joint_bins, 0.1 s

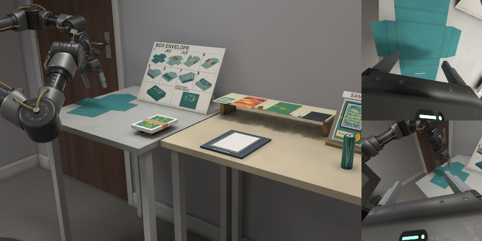R joints 50 44 -27 124 -57 18 -97, 452 -96 292, 4 98 -21, 100 -5 -6, 110. L joints 99 31 -104 89 -71 -2 -4, 623 241 100, 23 -4 -97, 45 -88 14, 110. Torso joints 682. Base. Camera 222 -1683 576, 37 87 -33, 91 -40 -3

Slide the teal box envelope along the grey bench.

128 128 128 128 128 128 128 255 133 126 119 126 128 126 132 255 128 128 128 128
